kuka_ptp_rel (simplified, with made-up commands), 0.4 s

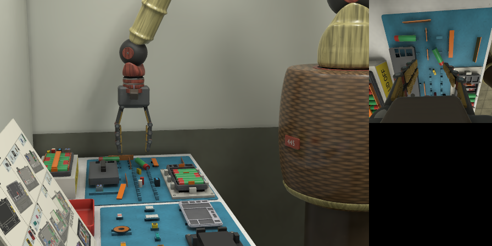R joints 41 42 32 78 1 27 63, 494 -400 900, 1 0 -100, -96 27 -1, 70. Torso joints 410. Base. Camera 1009 1130 1270, -40 -90 -18, -91 41 0

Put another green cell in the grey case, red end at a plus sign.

PTP_REL {A1 2.73, A2 10.79, A3 -6.27, A4 -13.39, A5 0.71, A6 8.76, A7 -2.72}
